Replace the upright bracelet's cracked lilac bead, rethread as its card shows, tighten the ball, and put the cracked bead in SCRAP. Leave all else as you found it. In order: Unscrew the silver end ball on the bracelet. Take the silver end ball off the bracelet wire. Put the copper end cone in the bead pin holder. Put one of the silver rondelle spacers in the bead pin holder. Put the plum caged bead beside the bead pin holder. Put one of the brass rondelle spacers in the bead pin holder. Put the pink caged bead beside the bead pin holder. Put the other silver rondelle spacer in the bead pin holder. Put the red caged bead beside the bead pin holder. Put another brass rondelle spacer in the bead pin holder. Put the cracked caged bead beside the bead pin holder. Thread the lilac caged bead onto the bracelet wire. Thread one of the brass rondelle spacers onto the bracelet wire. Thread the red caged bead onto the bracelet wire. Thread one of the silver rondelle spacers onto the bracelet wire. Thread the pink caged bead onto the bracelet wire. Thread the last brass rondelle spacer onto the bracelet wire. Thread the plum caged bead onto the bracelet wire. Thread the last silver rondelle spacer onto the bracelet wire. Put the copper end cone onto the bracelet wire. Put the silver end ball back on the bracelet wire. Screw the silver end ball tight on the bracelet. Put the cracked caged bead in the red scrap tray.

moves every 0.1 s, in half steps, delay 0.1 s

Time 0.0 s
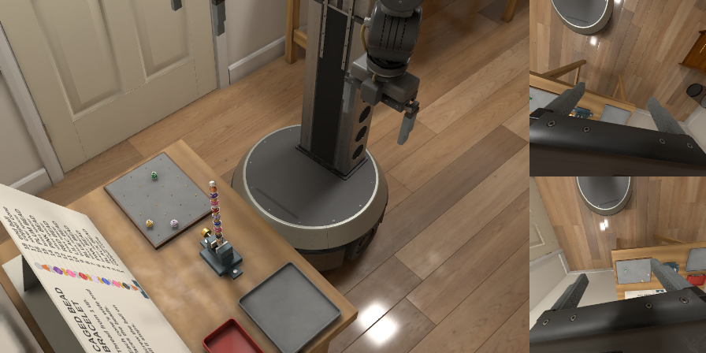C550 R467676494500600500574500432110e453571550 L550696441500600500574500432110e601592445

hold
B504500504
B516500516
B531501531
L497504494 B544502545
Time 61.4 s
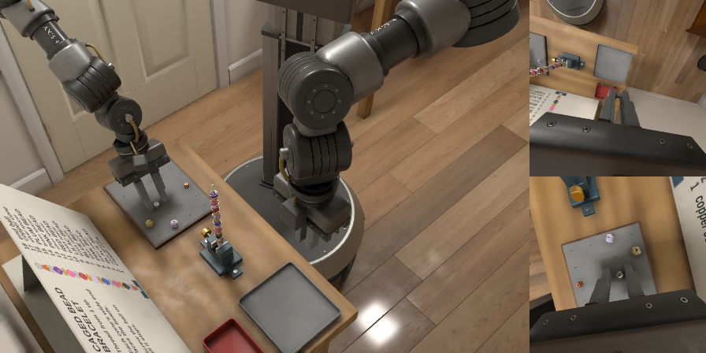C550 R442752440525591468420501439025e382653492 L515694377500600500567500425010e564607412

R532432476
R545430468e529446464
R554426459
R557422455
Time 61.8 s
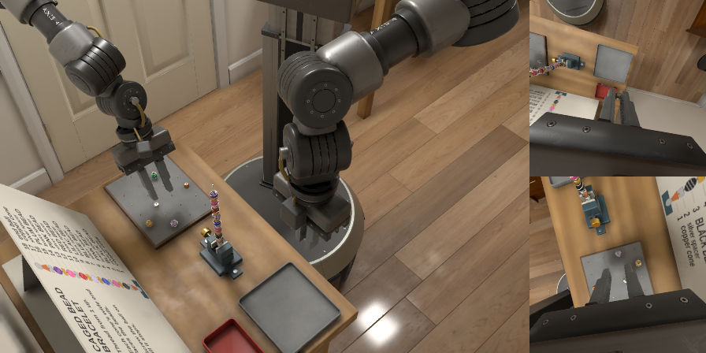C550 R448738435525591468420501439025e385643487 L515694377500600500567500425010e564607412

R559420456
R559420456
R559420456
R559428452
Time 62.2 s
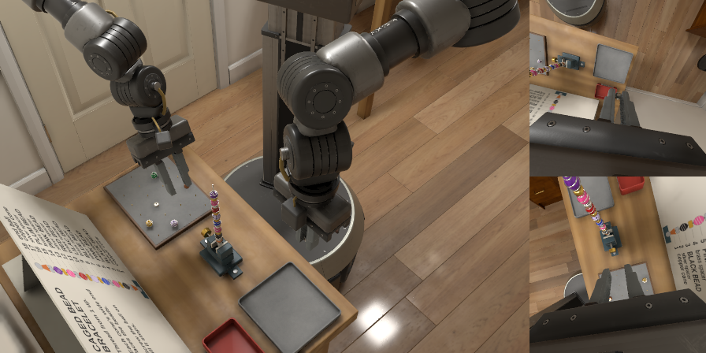C550 R458724427525591468420501439025e395632479 L515694377500600500567500425010e564607412

R558440450
R554456447
R547470450
R536484461
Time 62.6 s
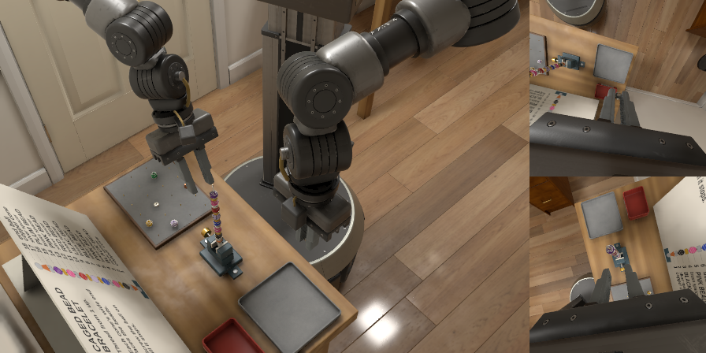C550 R472709416525591468420501439025e407625472 L516694377500600500567500425010e564607412

R524492471
R512498484
R505500493
hold
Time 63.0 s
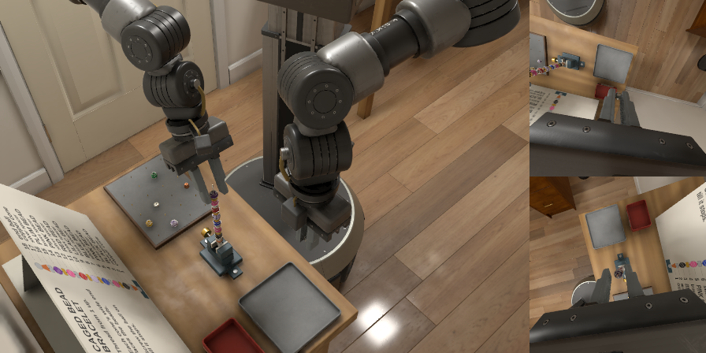C550 R478707409525591468420501439025e415624469 L516694377500600500567500425010e564607412

hold
hold
R500500502498500500484
hold
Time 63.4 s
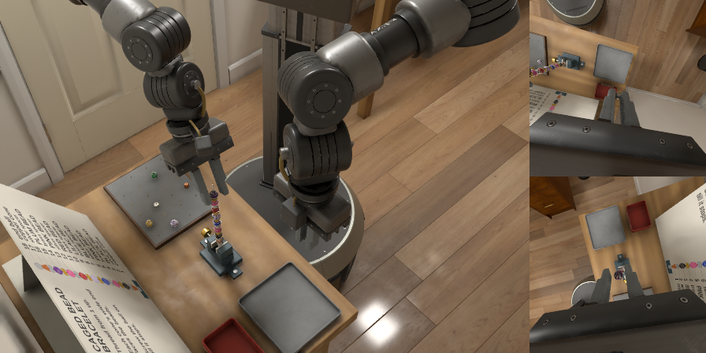C550 R478707409525591468420501439025e415624469 L515694377500600500567500425010e564607412

hold
hold
R500496500
R500490500
R500478500e506476501
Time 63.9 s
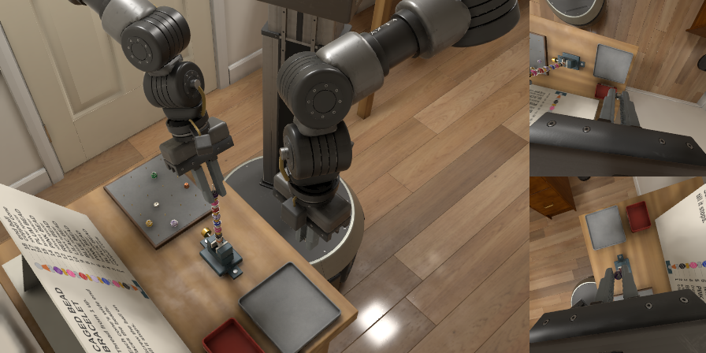C550 R478707409525591467420500439015e415624469 L515694377500600500567500425010e564607412

R500462500e503464505
R500448500e501464506
R500442502
R497446506
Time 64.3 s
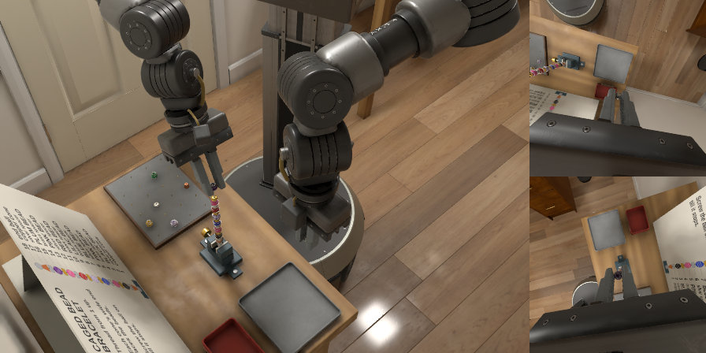C550 R478700409525591467420500439015e415618470 L515694377500600500567500425010e564607412

R490460513
R480478525
R470500542
R460520553
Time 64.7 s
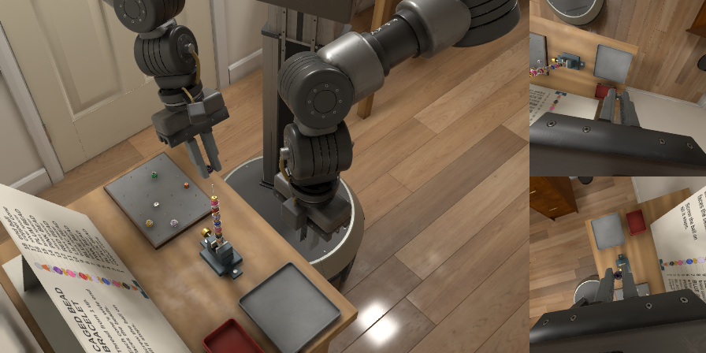C550 R476692412525591467420500439015e412613472 L516694377500600500567501425010e564607412

R455542558
R455560558502500500500
R460576553
R465586550
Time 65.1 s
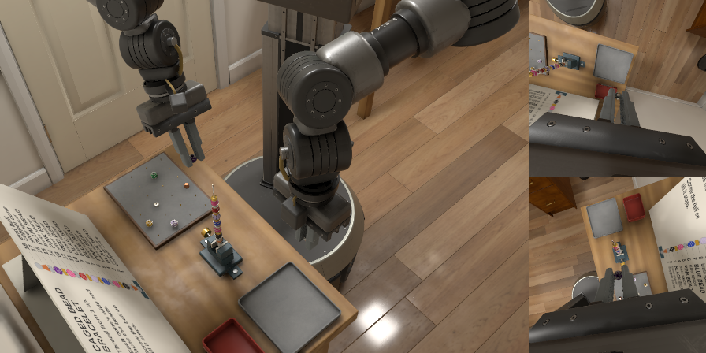C550 R468698422525591467420500439015e400617477 L515694377500600500567500425010e564607412

R465594550e459560518
R463594549
R463592547
R465594548
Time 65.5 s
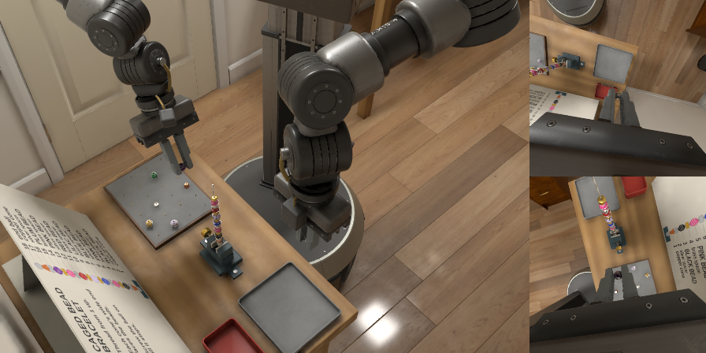C550 R461715432525591468420500439015e392629481 L516694377500600500567501425010e564607412

R465594548
R470594542
R475592535e480568527
R480582525e489556521
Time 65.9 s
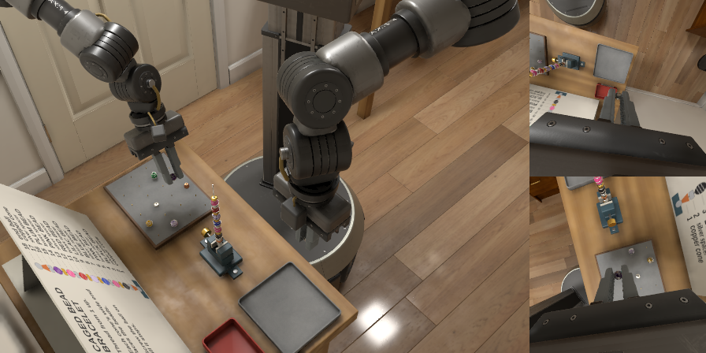C550 R453737443525591468420501439015e385645487 L515694377500600500567500425010e564607412

R485568518
R493548509
R497530506
R500514502
